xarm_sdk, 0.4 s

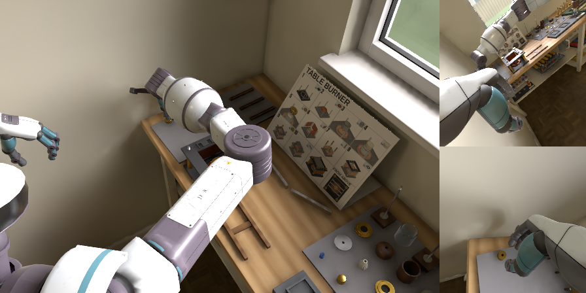R 928 -86 77, 0 0 -100, 100 3 0, 36, tips 21 30 153, 34 86 155, 9 86 154. L 501 178 254, 1 0 -100, -50 86 -1, 58, tips 21 -19 153, 30 -97 154, 6 -97 155. Base. Camera -123 -447 1100, 66 10 -75, 15 -99 0
right.set_servo_cartesian([927.5, -86.5, 77.2, -179.9, 0.2, 91.6])
right.set_gripper_position(254)
right.move_thumb(21.3, 30.0, 153.0)
right.move_index(33.9, 85.9, 154.8)
right.move_middle(9.0, 86.1, 154.4)
left.set_servo_cartesian([501.1, 178.2, 254.2, -179.6, 0.3, -149.8])
left.set_gripper_position(413)
left.move_thumb(21.5, -19.0, 153.3)
left.move_index(29.8, -97.4, 154.4)
left.move_middle(6.0, -97.2, 154.6)
base.move(0.0, 0.0, 0.0)

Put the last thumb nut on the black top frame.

right.set_servo_cartesian([928.1, -87.8, 62.1, -180.4, -0.2, 91.4])
right.set_gripper_position(258)
right.move_thumb(21.2, 29.4, 153.0)
right.move_middle(8.9, 85.9, 154.3)
left.set_servo_cartesian([500.4, 177.7, 255.2, -179.5, 0.3, -149.8])
left.set_gripper_position(412)
left.move_thumb(21.6, -19.0, 153.3)
left.move_index(30.3, -97.7, 154.8)
left.move_middle(6.0, -96.9, 154.1)
base.move(0.1, -0.1, 0.0)
